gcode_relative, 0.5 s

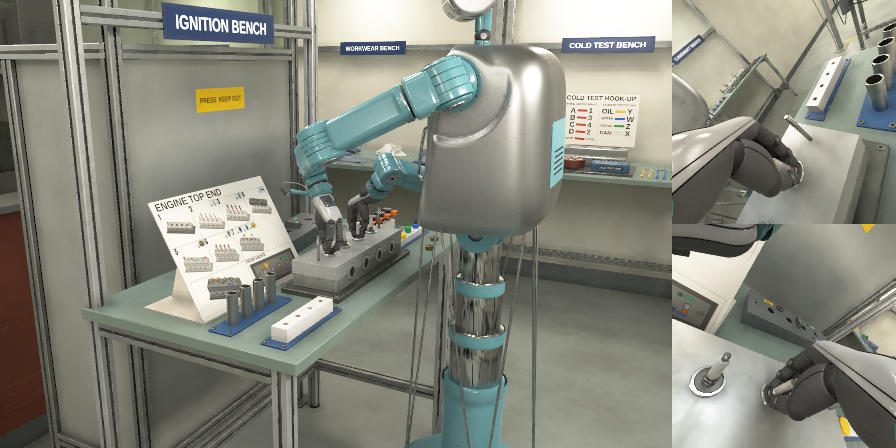R 363 -26 106, 0 0 -100, 90 -44 1, 4, tips 14 36 124, 24 57 126, 6 51 125. L 366 148 106, 0 0 -100, 88 -47 0, 6, tips 16 -35 124, 24 -53 125, 7 -59 125. Base. Camera -394 1513 572, 46 -85 -25, -88 -48 0

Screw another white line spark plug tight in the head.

T1 G91 G1 X0.6 Y-0.3 Z-0.8 A0.1 B0.2 C8.4 S6.7
T1 M100 (thumb) -5.6 -12.8 3.3
T1 M100 (index) 1.9 9.2 2.8
T1 M100 (middle) 0.4 2.7 1.3
T2 G91 G1 X-0.5 Y0.8 Z-0.3 A0.0 B-0.1 C8.1 S9.1
T2 M100 (thumb) 1.3 8.6 2.4
T2 M100 (index) 0.6 -3.6 0.6
T2 M100 (middle) 0.5 -7.0 1.9
